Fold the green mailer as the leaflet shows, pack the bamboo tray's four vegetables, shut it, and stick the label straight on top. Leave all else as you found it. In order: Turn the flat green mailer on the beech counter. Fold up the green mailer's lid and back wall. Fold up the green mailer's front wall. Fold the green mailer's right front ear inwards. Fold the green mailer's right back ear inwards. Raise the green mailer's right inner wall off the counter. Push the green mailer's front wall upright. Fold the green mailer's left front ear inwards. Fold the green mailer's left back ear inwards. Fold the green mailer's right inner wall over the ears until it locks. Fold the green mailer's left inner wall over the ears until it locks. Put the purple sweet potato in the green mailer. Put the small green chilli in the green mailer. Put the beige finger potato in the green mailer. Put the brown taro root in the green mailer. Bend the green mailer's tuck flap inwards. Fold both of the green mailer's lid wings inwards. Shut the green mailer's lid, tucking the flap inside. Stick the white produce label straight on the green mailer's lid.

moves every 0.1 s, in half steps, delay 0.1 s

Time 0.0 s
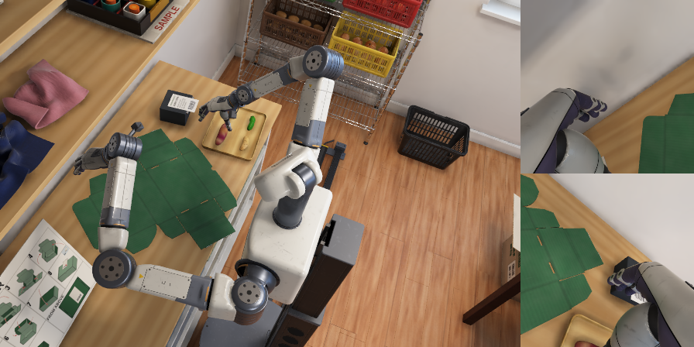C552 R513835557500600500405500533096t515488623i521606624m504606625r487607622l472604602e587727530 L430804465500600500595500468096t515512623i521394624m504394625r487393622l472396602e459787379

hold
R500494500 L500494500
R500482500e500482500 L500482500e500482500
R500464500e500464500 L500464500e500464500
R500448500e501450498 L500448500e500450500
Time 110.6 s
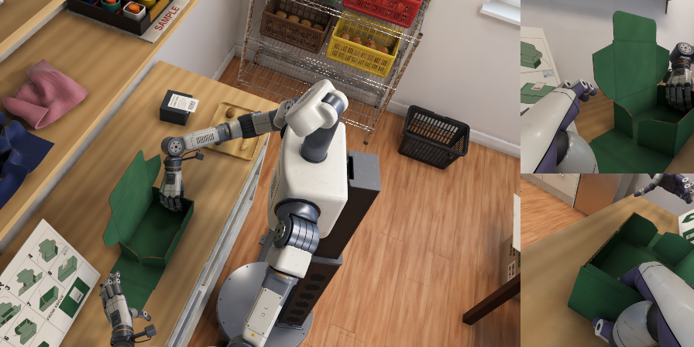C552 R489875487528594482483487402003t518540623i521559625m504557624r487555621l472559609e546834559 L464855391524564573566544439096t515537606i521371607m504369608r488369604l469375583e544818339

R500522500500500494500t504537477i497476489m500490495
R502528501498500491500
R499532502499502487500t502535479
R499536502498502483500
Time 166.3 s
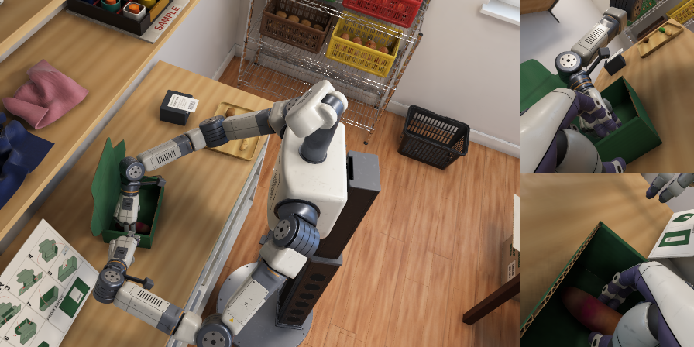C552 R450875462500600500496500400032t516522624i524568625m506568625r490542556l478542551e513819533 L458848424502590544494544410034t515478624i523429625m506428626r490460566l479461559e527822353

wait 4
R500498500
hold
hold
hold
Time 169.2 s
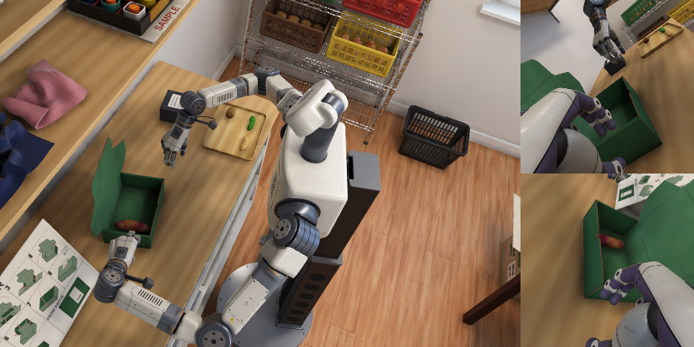C552 R486849526500600500442500419050t515514624i524579626m507579626r490540566l478539560e564798594 L458848424502590544494544410034t515478624i523429625m506428626r490460566l479461559e527821353

R599514609500548500500
R598514611500546500500
R600514612501548498500e570308500
R598514611500548500500
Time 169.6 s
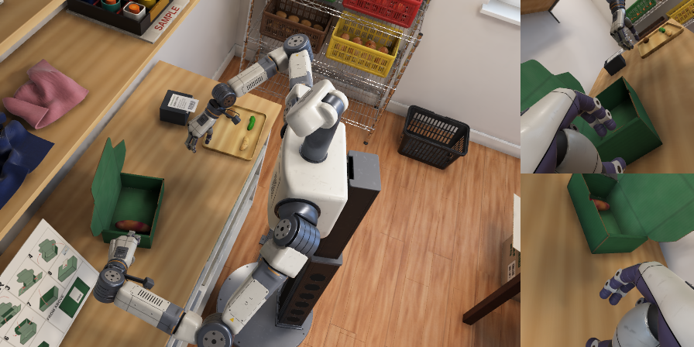C552 R505852548500600500419500441050t515514624i524579626m507579626r490540566l478539560e584763601 L458848424502590544494544410034t515478624i523429625m506428626r490460566l479461559e527821353

R598512611500548500500
R599512609500546500500
R596512606500546500500
R598514607500546500500
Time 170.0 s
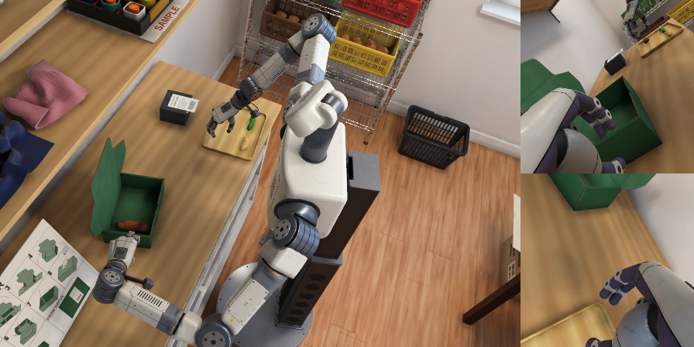C552 R524854570499600500405500469050t515514624i524579626m507579626r490540566l478539560e599745595 L458848424503590544494544410034t515478624i523429625m506428626r490460566l479461559e527821353

R600516606501546498500
R601516608501546498500
R599516608501548498500
R595514602501544498500
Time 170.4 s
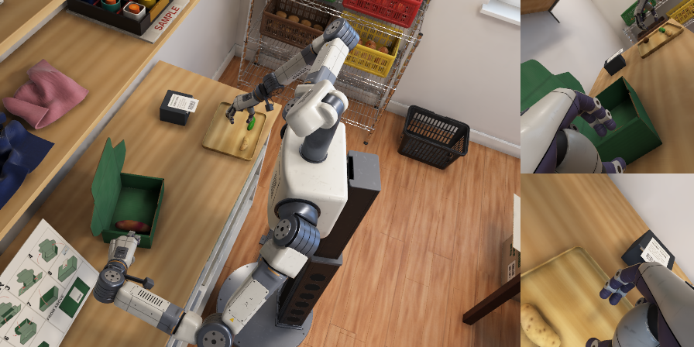C552 R543857591500600500400500500050t515514624i524579626m507579626r490540566l478539560e615743589 L458848424502590544494544410034t515478624i523429625m506428626r490460566l479461559e527821353

R580512586501538498500
R553508558501524498500
R522502527500512500500
hold
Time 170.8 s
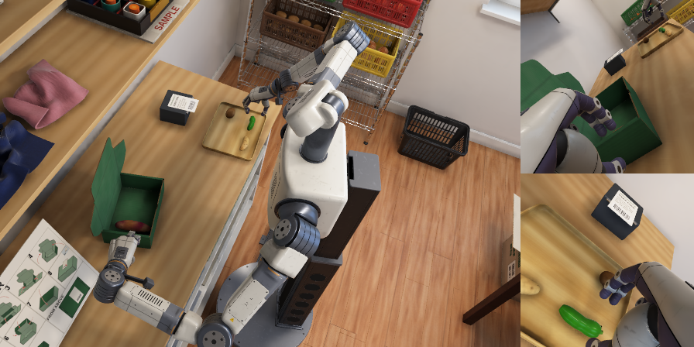C552 R554858603500600500402500518050t515514624i524579626m507579626r490540566l478539560e620742586 L458848424502590544494544410034t515478624i523429625m506428626r490460566l479461559e527821353

R498500499
hold
hold
R494528500
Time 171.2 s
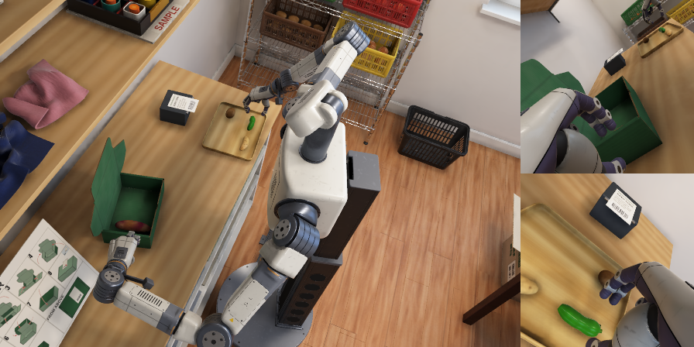C552 R554858603500600500402500519050t515514624i524579626m507579626r490540566l478539560e620742586 L458848424502590544494544410034t515478624i523429625m506428626r490460566l479461559e527821353

R490554499
R487568501
R491560502
R496552499
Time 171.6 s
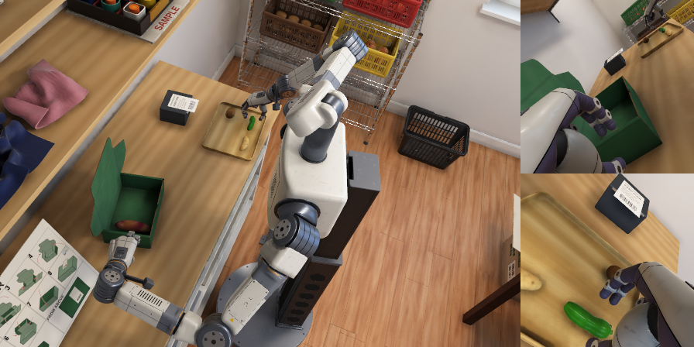C552 R552869603500600500402500519050t515514624i524579626m507579626r490540566l478539560e623755588 L458848424502590543494544410034t515478624i523429625m506428626r490460566l479461559e527821353

R499544498
R501528498
hold
hold
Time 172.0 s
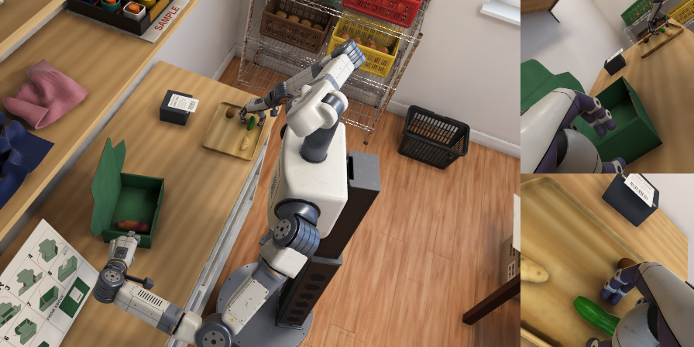C552 R552876603500600500402500519050t515514624i524579626m507579626r490540566l478539560e624762588 L458848424502590544494544410034t515478624i523429625m506428626r490460566l479461559e527821353

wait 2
Rt500505500i500495500m500494500
hold
Rt500505500i500494500m500494500
Rt500504500i500494500m500494500
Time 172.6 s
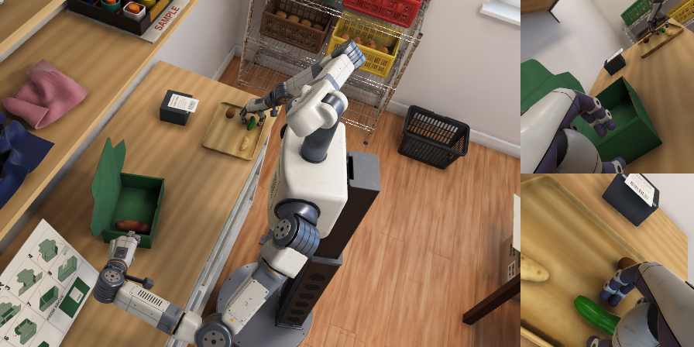C552 R552875603500600500402500519041t515518625i524575626m507574626r490540566l478539560e624762588 L458848424502590544494544410034t515478624i523429625m506428626r490460566l479461559e527821353

Rt500504500i500494500m500494500
Rt499504500i500494500m500494500
Rt499504500i500494500m500494500
Rt500505500i500494500m500494500
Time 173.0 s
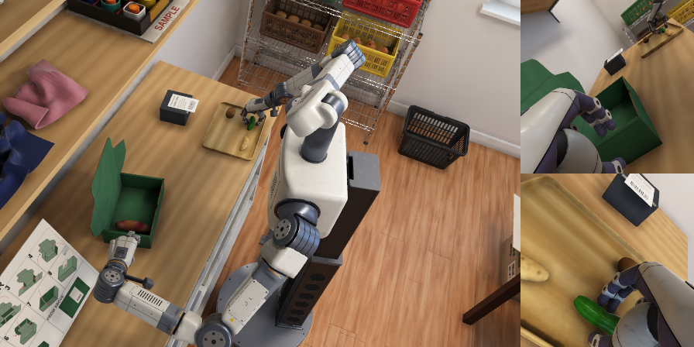C552 R552875603500600500402500519030t515523625i524568626m507567626r490540566l478539560e624762588 L458848424502590544494544410034t515478624i523429625m506428626r490460566l479461559e527821353

Rt500505500i500494500m500494500
Rt500502500i500494500m500494500
Rt500504499i499498499m500498499
Rt501510497i499496498m499496497r500501498l501500498
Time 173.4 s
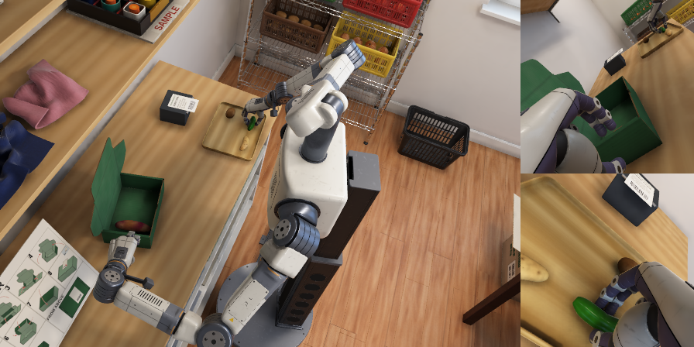C552 R552875603500600500402500519023t515524625i524562626m507562626r490540566l478539560e624762588 L458848424502590544494544410034t515478624i523429625m506428626r490460566l479461559e527821353

Rt502517496i499495498m499495497r500500497
Ri499493498m499494497l501501497
Rt501515496m500493497r500500497
Ri499492497r500500497l501500497
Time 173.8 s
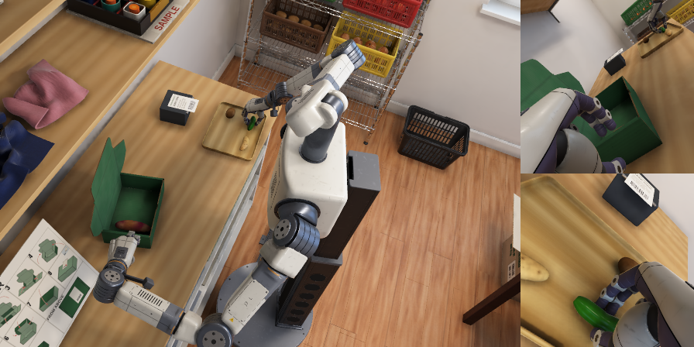C552 R552875603500600500402500519020t515527624i524563626m506562625r490540563l479539557e624762588 L458848424502590544494544410034t515478624i523429625m506428626r490460566l479461559e527821353

R498484499502498499500l500500498
R498454499503496497500r500500497l500500498
R499420498511490489500i498493498l500500498
R494396490524480480500e502412478
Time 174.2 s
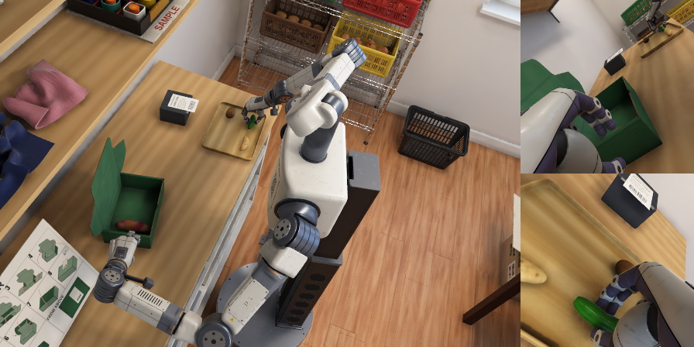C552 R552870603501600502401501517020t515527624i524562625m507562625r490540560l479540555e623754588 L458848425502590543494544410034t515478624i523429625m506428626r490460566l479461559e527821353

R477394469530468475500r500501498l500501498e502422476
R453410436525458478500
R432442405512454485500
R417472386502454492500r500501499l500501499
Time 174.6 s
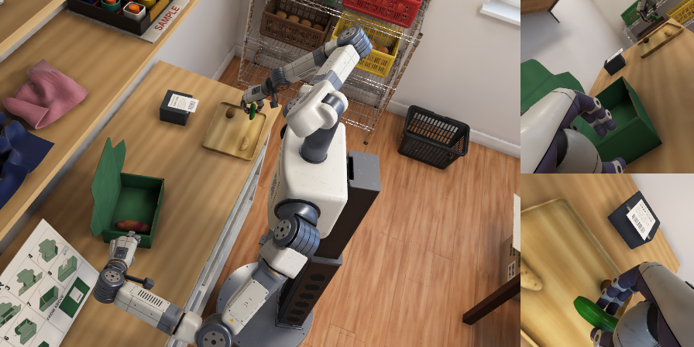C552 R547851595513597521401514496020t515527624i523562625m506562625r490541557l478541552e621743585 L458848424502590544494544410034t515478624i523429625m506428626r490460566l479461559e527822353

R410494379495456497500
R409500378490458497500
R410500379490458499500r499501499l500501499e416562550
R411498377490458499500e411576546
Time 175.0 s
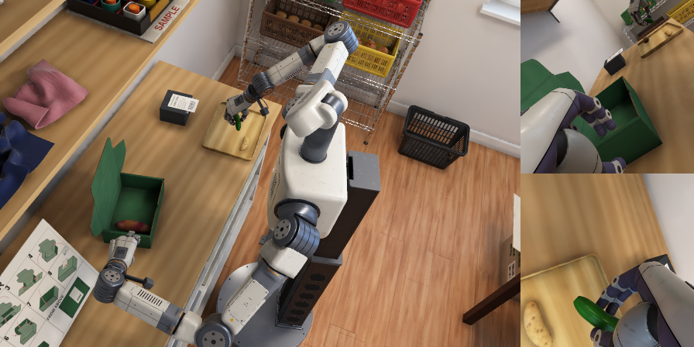C552 R530849572510597521407517467020t515527624i523562625m506562625r490542557l478541552e607751594 L458848424502590543494543410034t515478624i523429625m506428626r490460566l479461559e527821353

R410498374490458499500e400590541
R410500379490458499500
R409500378490458499500
R409498378492458500500
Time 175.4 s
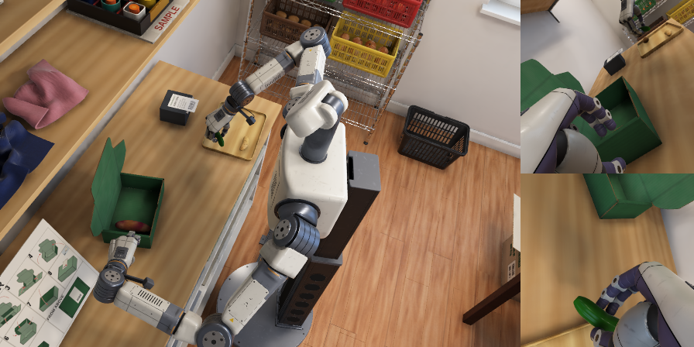C552 R512849548505598517421515441020t515527624i523562625m506562625r490542556l478542551e585769601 L458848424503590543494544410034t515478624i523429625m506428626r490460566l479461559e527822353

R409498376492458500500
R411498377490458499500e356584474
R411498377490458499500e354574457
R411498377492458500500e354562442
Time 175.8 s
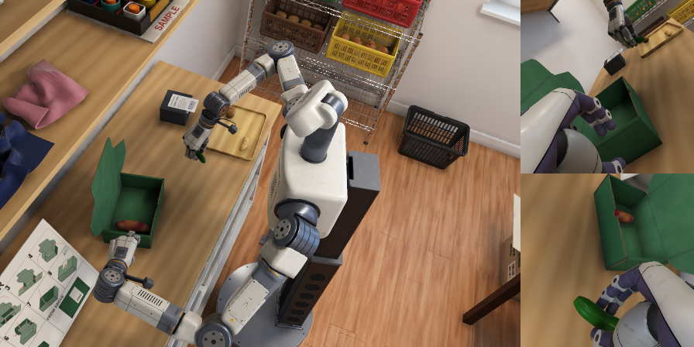C552 R495849523502599512441511420020t515527624i523562625m506562625r490542556l478542551e557786596 L458848424502590543494543410034t515478624i523429625m506428626r490460566l479461559e527821353

R409500376492458500500e358556429
R409500376490458499500e365546416
R409500376490458499500e374538406
R411498377490458499500
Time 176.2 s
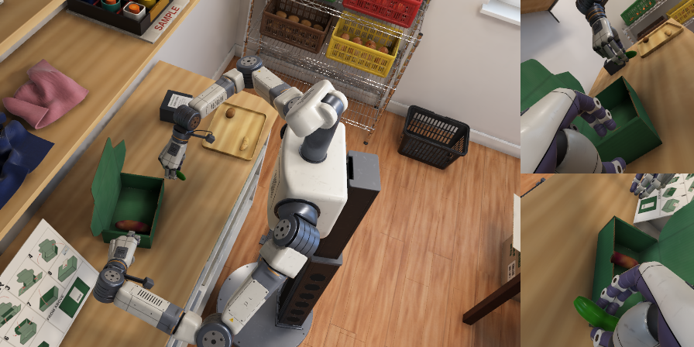C552 R477849499501600507466507406020t515527624i523562625m506562625r490542556l478542551e531796580 L458848424503590543494543410034t515478624i523429625m506428626r490460566l479461559e527821353

R413508383492460500500
R418526395492464500500
R436556423494474500500
R459588460496486501500
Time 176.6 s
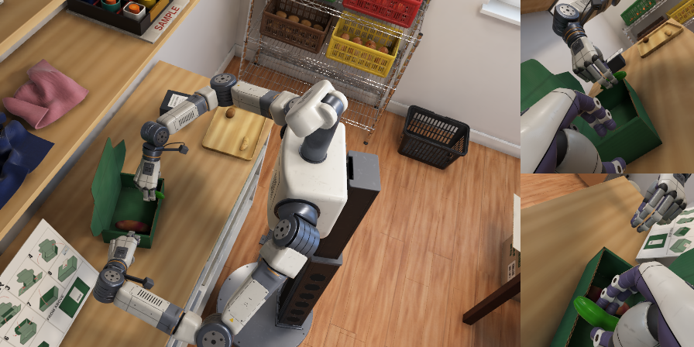C552 R461852477501600501492501400020t515527624i523562625m506562625r490542556l478542551e513802558 L458848424503590543494544410034t515478624i523429625m506428626r490460566l479461559e527821353

R480600490t500514496i500493498r500501500
R491590504e506534477
R495570503
R498560501
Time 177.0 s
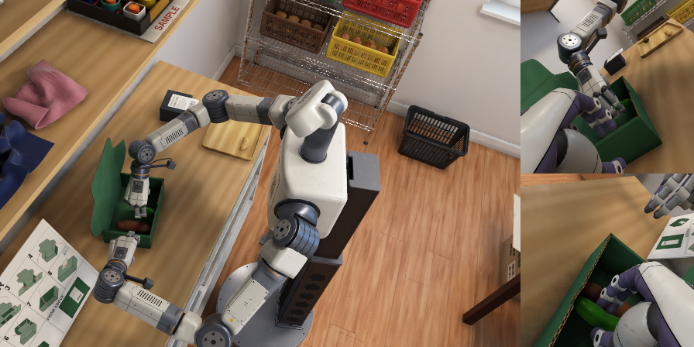C552 R457869474501600500495500400020t514527624i524562625m507562625r490543556l478542551e513809552 L458848425502590543494543410034t515478624i523429625m506428626r490460566l479461559e527821353

R500544500
R499522502
hold
hold
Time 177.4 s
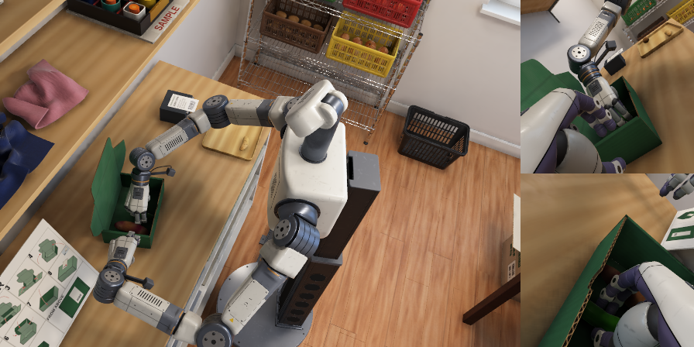C552 R457876474500600500495500400020t514527624i524562625m507562625r490543556l478542551e514811550 L458848424502590544494544410034t515478624i523429625m506428626r490460566l479461559e527821353

hold
hold
Rt501511498i499495499m499495499
Rt500504499i500498499m500498499
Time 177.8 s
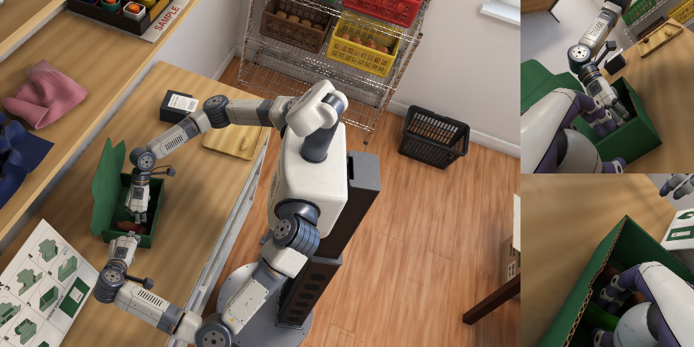C552 R457876474500600500495500400020t514527624i524562625m506562625r490543556l478542551e514811550 L458848424502590544494544410034t515478624i523429625m506428626r490460566l479461559e527821353

Rt500499500i500501500m500501500
R500498500t500497500i500503500m500503500
R502468501t500495500i500505500m500505500
R504430501t501485500i501518500m500518500r500498503l501498503
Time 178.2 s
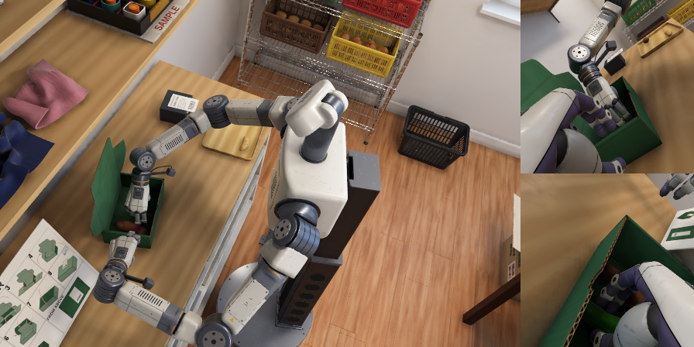C552 R457875474501600500495500400027t514524624i524565625m506566625r490543556l478542551e514811551 L458848424503590544494544410034t515478624i523429625m506428626r490460566l479461559e527821353

R505394505t501488500i500515500m500516500r500497504l501497504
R510384515500502500500t501493500m500510500r500498507l500499504e495444542
R509398550500508500500i499502500l501498503
R508426585501514498500t500501500r500499503l501498503
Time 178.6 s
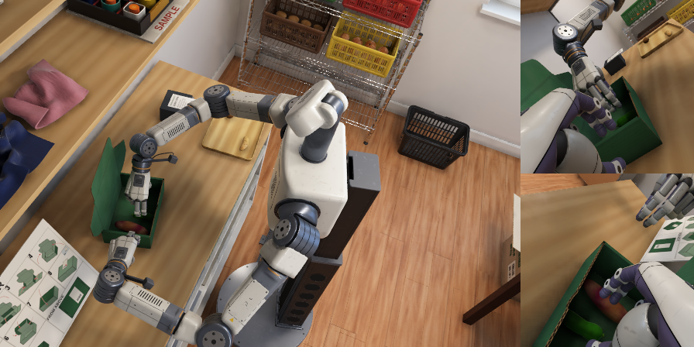C552 R458854477499600500493500400052t515513624i524580625m506580625r490540562l478540555e514801559 L458848424502590544494544410034t515478624i523429625m506428626r490460566l479461559e527821353

R520454611501522498500i499500500r500500502l501499503
R537470616500528500500r500500502
R568490616500542500500r500500502
R593504610500552500500l500500501
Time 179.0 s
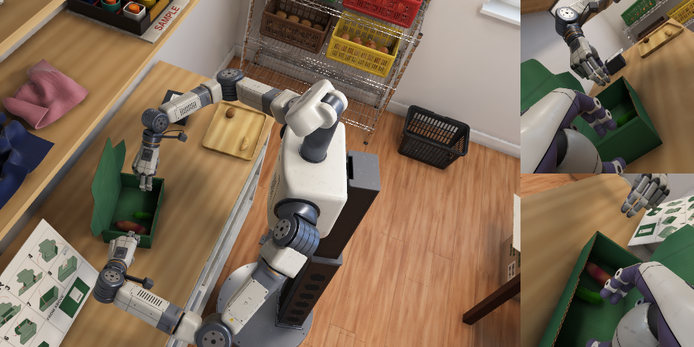C552 R465847499500600500474500403051t515514624i524580625m506580625r490540565l479539558e529797578 L458848424503590544494544410034t515478624i523429625m506428626r490460566l479461559e527821353

R611512602501556498500r500500501l500500501e643460601
R614514599500558500500
R615516597500560500500
R615518597501560498500
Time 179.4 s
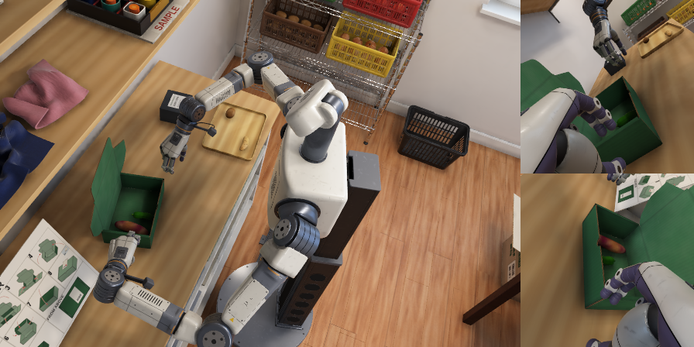C552 R486850519499600501439500421051t515514624i523580625m506580625r490540566l478539559e557788596 L458848424502590544494544410034t515478624i523429625m506428626r490460566l479461559e527821353

R614518599501560498500
R614518599500558500500
R616518600500560500500
R616516600501560498500e617392490
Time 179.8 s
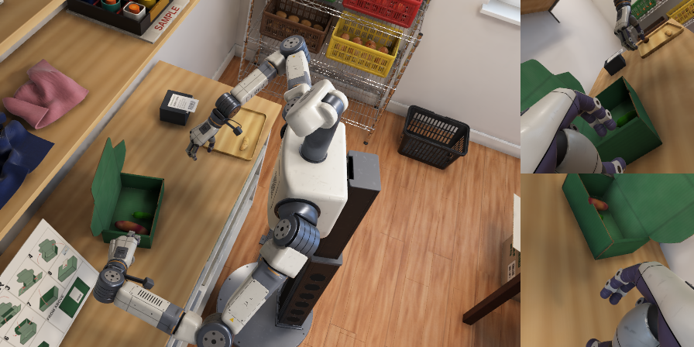C552 R509854539500600501413500451051t515514624i523580625m506580625r490540566l478539559e585769601 L458848424502590544494544410034t515478624i523429625m506428626r490460566l479461559e527821353

R614516599501560498500
R612516600500560500500
R616516602500560500500
R613516597500558500500
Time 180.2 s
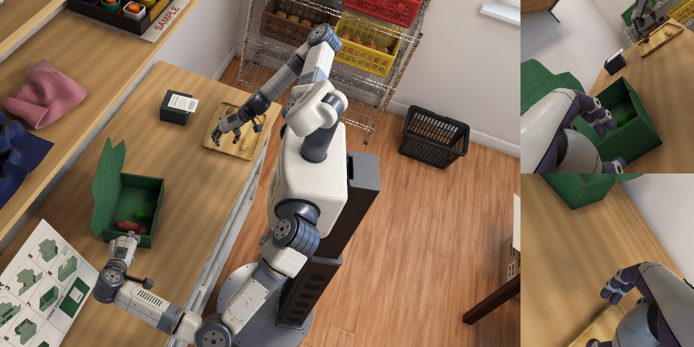C552 R530856559500600500401500489051t515514624i523580625m506580625r490540566l478539559e607754595 L458848424502590544494544410034t515478624i523429625m506428626r490460566l479461559e527821353

R607516589500554500500e625486436
R590514574500546500500
R556510546500530500500
R523506521
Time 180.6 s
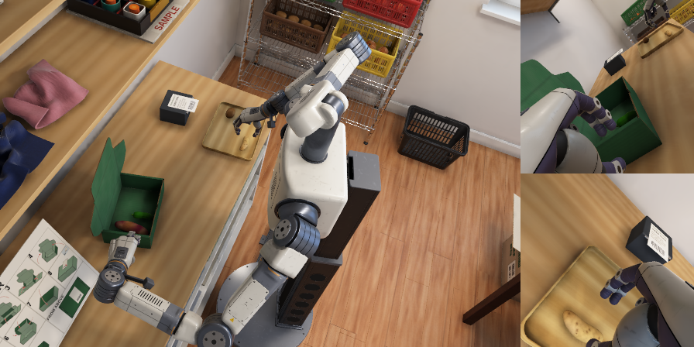C552 R548859573499600500402499520051t515514624i523580625m506580625r490540566l478539559e628752584 L458848424502590544494544410034t515478624i523429625m506428626r490460566l479461559e527822353

R501502502501502498500
hold
R498500499
R496514499
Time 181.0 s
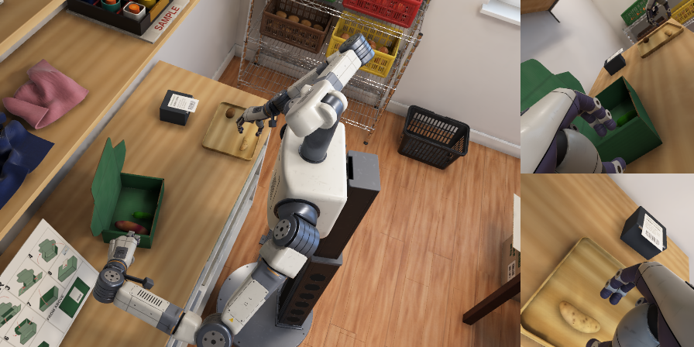C552 R548859574500600500402500521051t515514624i523580625m506580625r490540566l478539559e628752584 L458848424503590544494544410034t515478624i523429625m506428626r490460566l479461559e527822353

R490540497500504500500
R485558496500506500500
R486562496
R492554498
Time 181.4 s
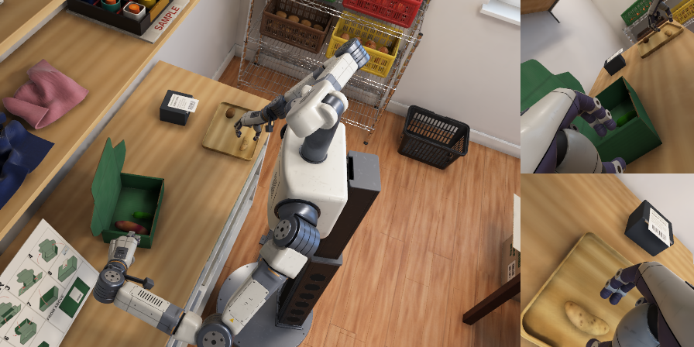C552 R546868573500600500403500524051t515514624i523580625m506580625r490540566l478539559e625762587 L458848424503590543494544410034t515478624i523429625m506428626r490460566l479461559e527822353

R500548500
R502536499
R501520498
hold
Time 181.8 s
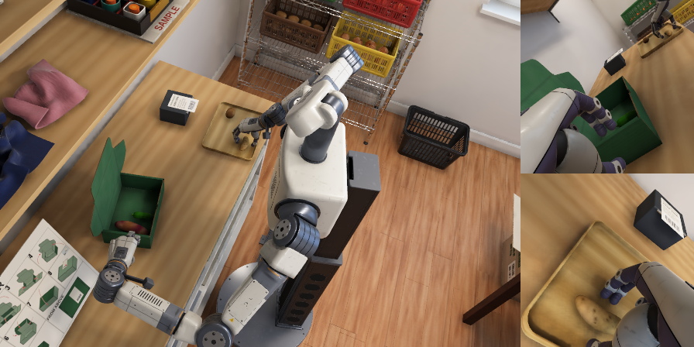C552 R546876573500600500403500524051t515514624i523580625m506580625r490540566l478539559e624769589 L458848424502590544494544410034t515478624i523429625m506428626r490460566l479461559e527821353

hold
hold
Rt500505500i500495500m500495500
hold
Rt500505500i500495500m500495500
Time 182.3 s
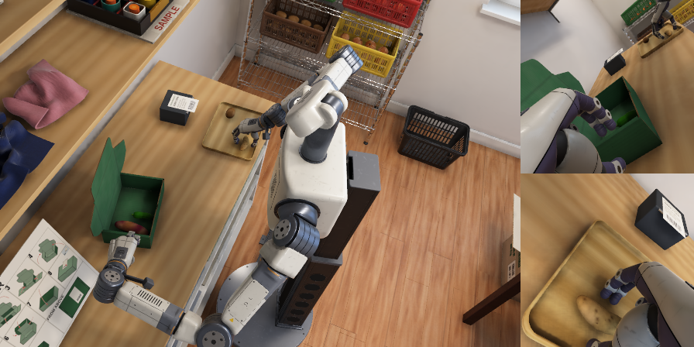C552 R546876573500600500403500524047t515516624i523577625m506578625r490540566l478539559e624769589 L458848424502590544494544410034t515478624i523429625m506428626r490460566l479461559e527822353

Rt500504500i500495500m500495500
Rt500504500i500495500m500495500
Ri500495500m500495500
Rt500504500i500495500m500495500
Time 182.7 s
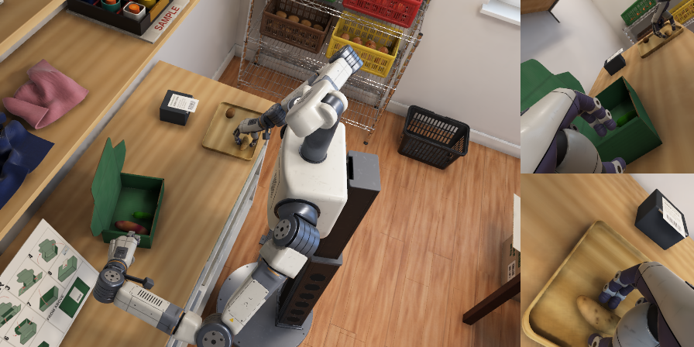C552 R546876573500600500403500524035t515521624i523571625m506571625r490540566l478539559e624769589 L458848424503590544494544410034t515478624i523429625m506428626r490460566l479461559e527822353

Rt500504500i500495500m500495500
Rt500504500i500495500m500495500
Rt500504500i500495500m500495500
Rt500501500i500499500m500499500
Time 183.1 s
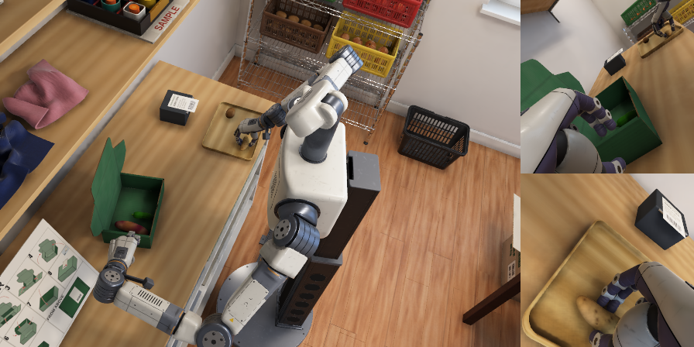C552 R546876573500600500403500524027t515524625i524565626m506566626r490540566l478539559e624769589 L458848424502590544494544410034t515478624i523429625m506428626r490460566l479461559e527822353

Rt500506499i500498499m500498499r500500499
Rt501512497i499496498m500495497r500500497l501501498
Rt501515496i499493498m499493497
Rr500500497l501501497
Rt501514497m499493498r500500497
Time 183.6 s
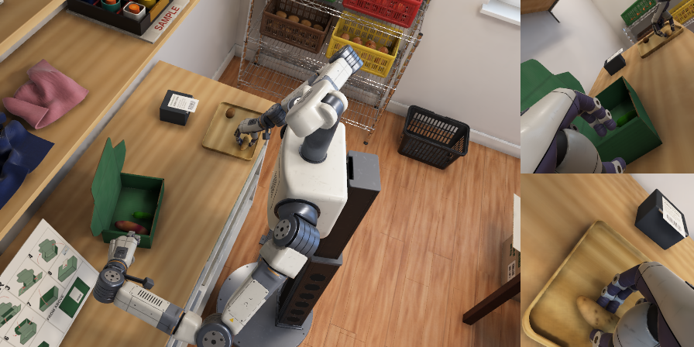C552 R546876573500600500403500524025t515526624i523565625m506565625r490540563l479540557e624769589 L458848424502590544494544410034t515478624i523429625m506428626r490460566l479461559e527822353

R500496500i499492498l500500498
R500472500r500500497l500500498
R500442500501498498500l500500498
R499410498501486496500
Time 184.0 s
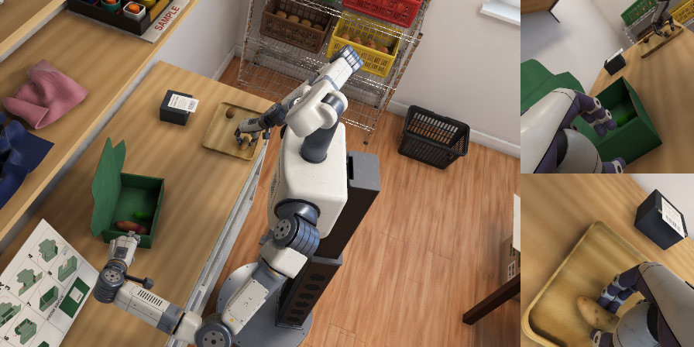C552 R546873573500600500403500524024t515525624i523565625m506565625r490540560l479540555e624764588 L458848424502590543494544410034t515478624i523429625m506428626r490460566l479461559e527822353

R493392494503474495500r500501497l500501498
R466400472503462495500
R438420446503452495500
R412454420501448498500r500501499l500501498
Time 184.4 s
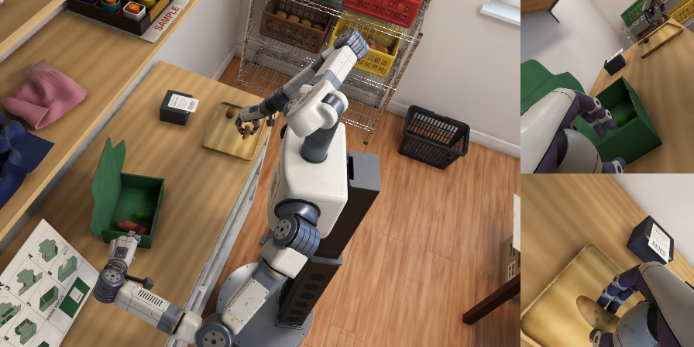C552 R542853570503600503400503505024t515525624i523565625m506565625r490541557l478541552e615743588 L458848424502590544494544410034t515478624i523429625m506428626r490460566l479461559e527822353

R398480408500448500500
R393494405498448501500
R394498403498448501500r499501499
R393498405498450501500
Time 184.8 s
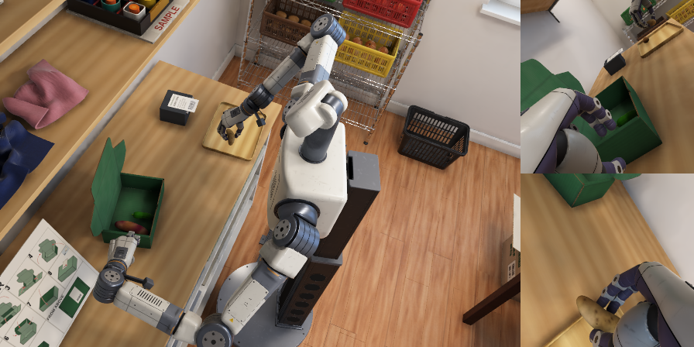C552 R524849552504600504405504470024t515525624i523565625m506565625r490542557l478542551e592749597 L458848424503590543494543410034t515478624i523429625m506428626r490460566l479461559e527821353

R390498402498450501500
R391496404498452501500e431698510
R393496405498450501500e417706486
R394494403498448501500e391688458
